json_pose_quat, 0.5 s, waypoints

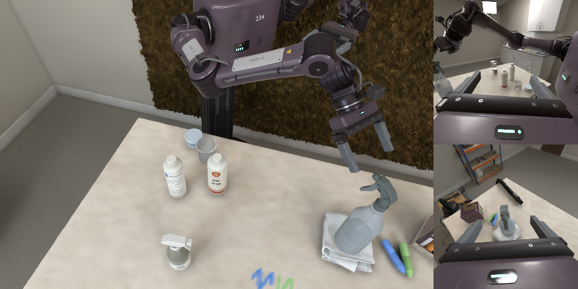R 750 -45 385, 79 5 -61, 7 -100 0, 108. L 350 137 400, 21 -97 -7, -97 -21 -9, 110. Camera 940 -555 928, -56 29 -78, 46 89 0
{"right": {"position": [0.750, -0.045, 0.385], "rotation": [0.014, -0.897, -0.030, -0.441], "gripper": 0.108}, "left": {"position": [0.350, 0.137, 0.400], "rotation": [0.403, 0.548, -0.484, 0.550], "gripper": 0.110}}

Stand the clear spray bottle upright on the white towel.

{"right": {"position": [0.714, -0.048, 0.413], "rotation": [0.014, -0.898, -0.029, -0.440]}, "left": {"rotation": [0.403, 0.548, -0.485, 0.550]}}
